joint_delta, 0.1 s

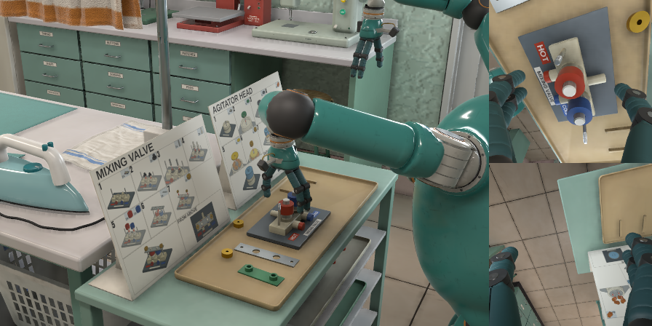R joints -38 147 70 78 127 -99 -57, 453 -273 323, 0 0 -100, 0 100 0, 126, tips 0 -75 146, 12 74 147, -12 74 147. L joints 113 73 -102 113 -71 72 46, 416 216 94, -7 -4 -100, 98 -18 -6, 110, tips 0 64 146, 12 -62 147, -12 -63 147. Torso joints 471. Base. Camera -342 1385 798, 55 -73 -40, -80 -61 0

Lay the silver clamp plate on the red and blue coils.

L507545489517502498651484t500493500i500511500m500511500 B500500500
